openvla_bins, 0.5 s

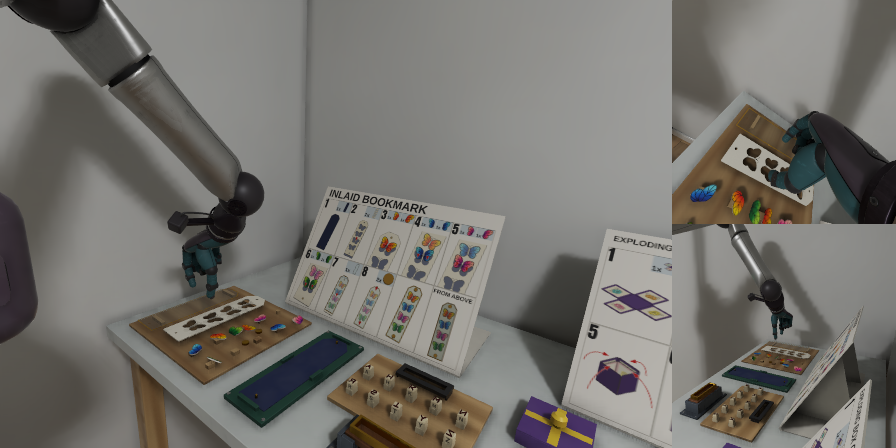R -270 125 756, -6 96 28, -77 -23 60, 32, tips 15 15 124, 15 79 125, 6 44 74, -10 40 66, -22 39 60. Base. Camera 423, 4 -96 -26

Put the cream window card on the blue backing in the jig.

133 155 142 99 121 148 86 128 128 128 128 128 128 128 128 128 128 128 128 128 128 128 128 128 128
